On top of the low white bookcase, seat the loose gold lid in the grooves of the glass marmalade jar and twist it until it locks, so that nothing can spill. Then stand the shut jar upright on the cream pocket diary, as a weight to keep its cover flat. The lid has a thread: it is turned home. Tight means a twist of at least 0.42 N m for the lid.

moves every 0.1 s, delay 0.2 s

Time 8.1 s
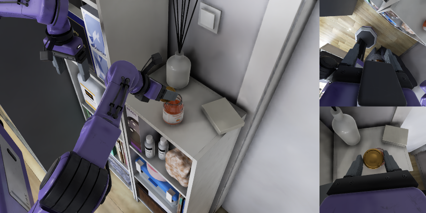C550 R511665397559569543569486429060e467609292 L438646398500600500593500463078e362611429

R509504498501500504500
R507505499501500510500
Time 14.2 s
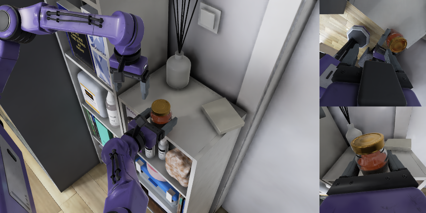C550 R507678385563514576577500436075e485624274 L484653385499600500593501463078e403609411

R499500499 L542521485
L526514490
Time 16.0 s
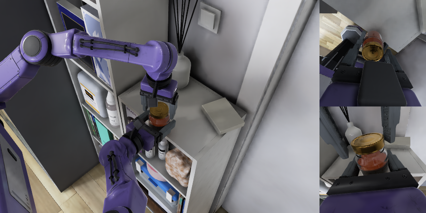C550 R507679384564514576577500436075e485624274 L503668379500600500593500463078e421621399

hold
L499500500
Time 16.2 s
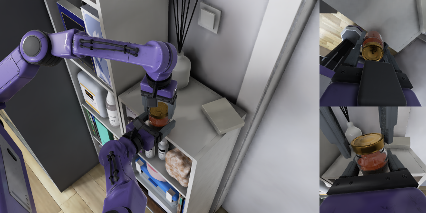C550 R506679384563514576577500436075e485624274 L503668379500600500593500463060e421621399

L499500500500504500500
L499500500500522500495e502507506
L499501500500543500500
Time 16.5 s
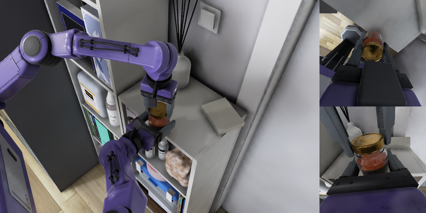C550 R506679384563514576577500436075e485624274 L503668379500600500593500463060e421621399

L499501500500560500500
L499501500500568500500e505516511
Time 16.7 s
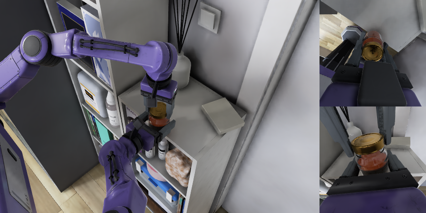C550 R506679384564514576577500436075e485624274 L503668379500600500591500458060e421621399

L499501500500572500500
L499501500500573500500
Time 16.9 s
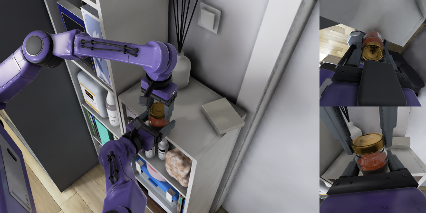C550 R506679384564514576577500436075e485624274 L503668379500600500576500434060e422623400

L499501500500574500500e506518509
L499501500500574500500
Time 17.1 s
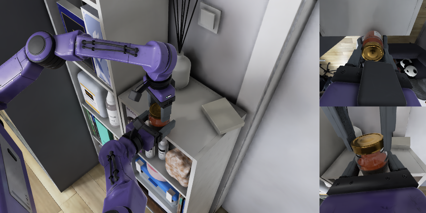C550 R506679384564514576577500436075e485624274 L503668379500600500546500411060e423626402

L499501500500574500500e507521508
L499501500500573500500
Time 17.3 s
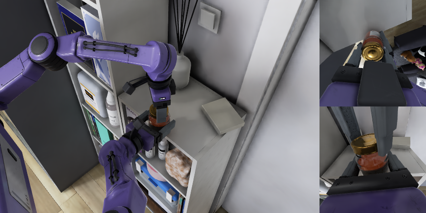C550 R506679384564514576577500436075e485624274 L503668379500600500509500400060e423628403

L499501500500573501500
L499501500500573501500e506521503
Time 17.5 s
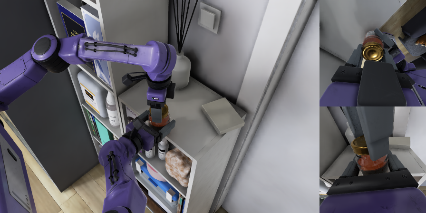C550 R506679384564514576577499436075e485624274 L503668379501600500470500404060e424631405

L499501500500574501500
L499501500500574500500
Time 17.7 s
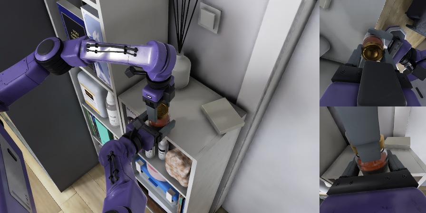C550 R506679384564514576577500436075e485624274 L503668379501600500437500423060e425634405

L499501500500574500500e506520501
L499501500500574500500e505515500
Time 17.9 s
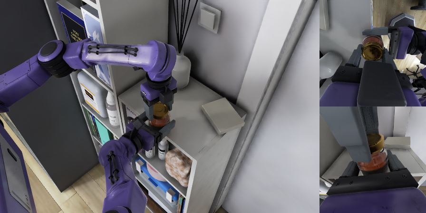C550 R506679384564514576577500436075e485624274 L503668379500600500412500452060e426637406

L499501500500574500500e504508499
L499501500501574500500
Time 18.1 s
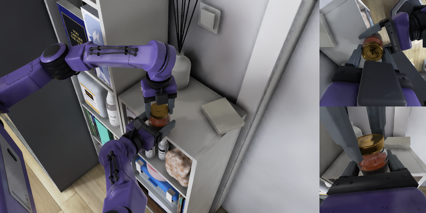C550 R506679384564514576577500436075e485624274 L503669379501600500401501490060e427640406

L499501500501574500500e502501499
L499501500501574500500e500501500
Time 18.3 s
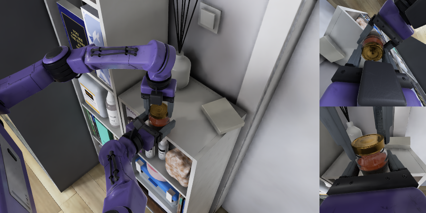C550 R506679384564514576577500436075e485624274 L503669379501600499404501528060e428642406

L499501500501573500500e500499500
L499500501501573500500
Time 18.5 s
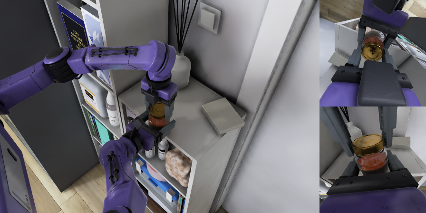C550 R506679384564514576577500436075e485624274 L503669379501600499422501563060e428642406

L499501501501573500500e501500500
L499501500501573500500e500499500
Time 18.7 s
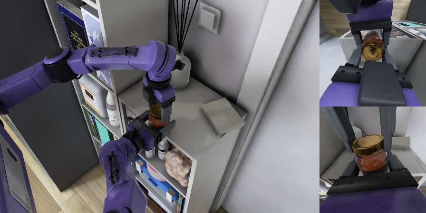C550 R507679384564514576577500436075e485624274 L503669379500600499452501588060e428642406

L499501500501566500500
L499500500501556500500e501498499
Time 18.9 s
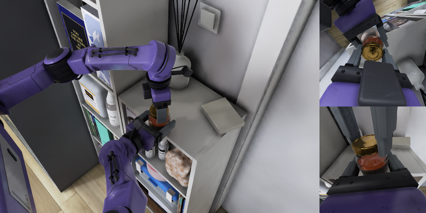C550 R506679384564514576577500436075e485624274 L503669379500600499488501599060e428643406

L499500500500538500500
L499500500500522500500
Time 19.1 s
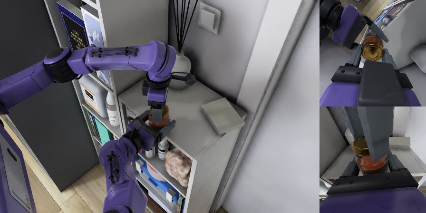C550 R507679384564514576576500435075e485624274 L503669379500600500525500597060e428642406

hold
L500500499500507500500
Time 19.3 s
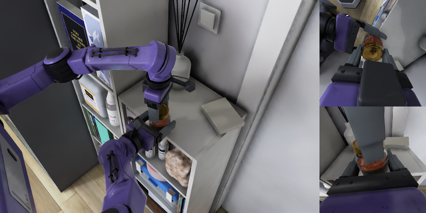C550 R507679383566514574575500433075e485624275 L503669379500600500546500589061e428642406

L500500499
hold
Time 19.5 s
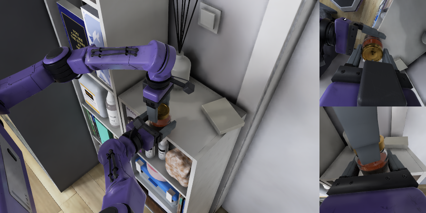C550 R507679383566515574574500433075e485624275 L502669379500600500552500585061e428642406

L500500499500504500513
hold
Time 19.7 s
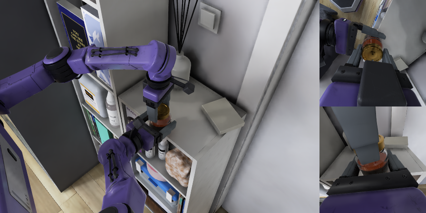C550 R507679383566515573574500433075e485624275 L503669379500600500553500585060e428642406

hold
hold
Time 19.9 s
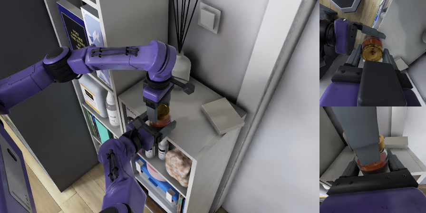C550 R507679384565514575575500434075e485624275 L503669379500600500553500584073e428642406

L499496500
L496481501
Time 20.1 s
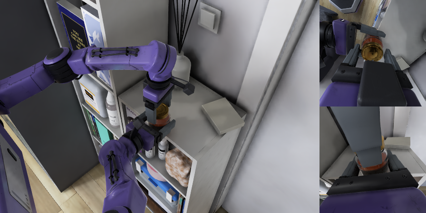C550 R507679384564514576577500436075e485624274 L503669379500600500555500583073e428642406

R502498501 L492464503e493472495
R520493506 L478455508e482464508
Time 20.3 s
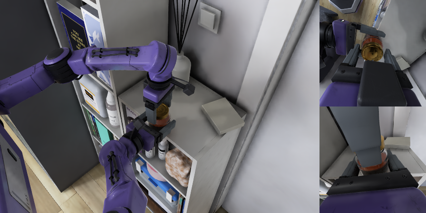C550 R507679384564514576577500436075e485624274 L503669379500600500556501583073e428642405

R541488512 L463453515e469460523
R559487517 L449457522e457462537
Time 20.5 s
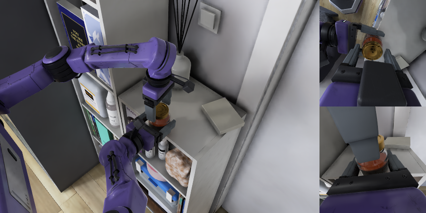C550 R507679384564514576577500436075e485624274 L502665379500600500556500583073e428639405

R568490520500501500500 L444462525
R572492521 L455474520
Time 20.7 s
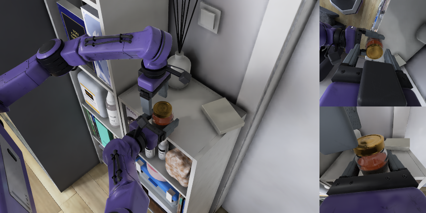C550 R511678385564514576577500436075e486625273 L498658381500600500556500583073e424633407

R574493521 L472485511
R575493520
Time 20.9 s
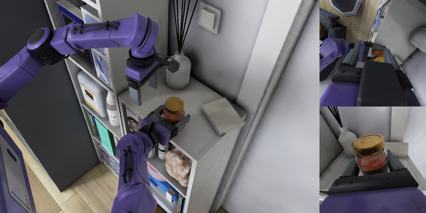C550 R521676388564514576577500436075e487627273 L490652385501600500556500583073e417628414

R575495518
R569496517
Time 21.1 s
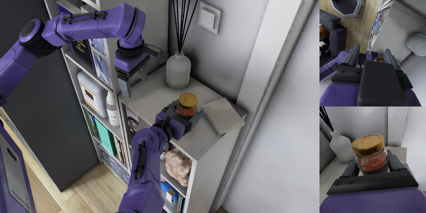C550 R532676392564514576576500435075e488631275 L484648388501600500556500583073e412625418

R560499515
R544502512
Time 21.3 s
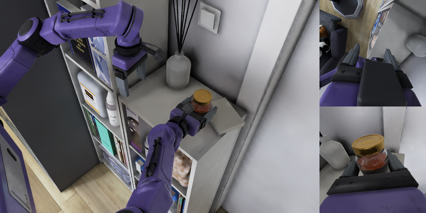C550 R544675395564514576576500435075e490635278 L483648388500600500556500583073e411625418

R530506508
R517510504
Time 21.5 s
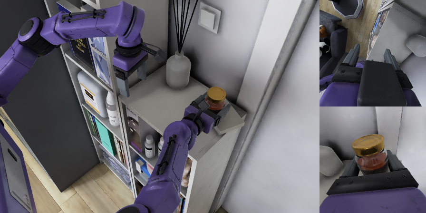C550 R554675397564514576576500435075e490639281 L484648388500600500556500583073e411625418

R508512501
R503510500
